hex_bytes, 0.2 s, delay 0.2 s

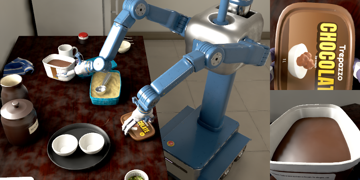R -335 924 1364, -87 36 34, 36 0 93, 92, tips 0 -58 146, 12 52 147, -12 50 147. L 47 1000 1031, -14 95 27, 88 -1 48, 112, tips 0 65 146, 12 -65 147, -12 -64 147. Camera 1020, 2 61 79, 100 -3 0

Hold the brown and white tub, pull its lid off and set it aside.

75F81F9386DE7F887E63F800800800800800800800800800800800800800800800393800800800800800800800800800
